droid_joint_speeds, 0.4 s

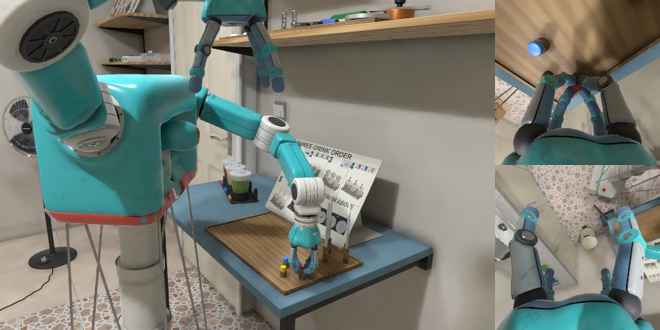R joints 110 92 -64 113 129 -115 -3, 302 -348 527, 0 0 -100, 54 84 0, 126, tips 0 -73 123, 72 0 123, 0 72 123, -72 0 123. L joints 70 15 -85 74 -106 73 115, 431 20 37, -2 1 -100, 76 65 -1, 9, tips 0 10 122, 12 0 121, 0 -13 122, -11 0 121. Torso joints 577. Base. Camera 374 -874 549, -10 96 -25, 99 10 0

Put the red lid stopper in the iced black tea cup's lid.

[0.00, 0.00, 0.00, 0.00, 0.00, 0.00, 0.00, 0.00, 0.000, 0.000, 0.000, 0.000, 0.000, 0.000, 0.000, 0.000, 0.000, 0.000, 0.000, 0.000, 0.06, 0.06, 0.04, 0.12, 0.04, 0.07, 0.05, 1.00, 0.000, 0.009, 0.006, 0.012, 0.000, 0.010, 0.000, -0.012, 0.010, -0.012, 0.000, 0.010, 0.000, 0.000, 0.000, 0.000]
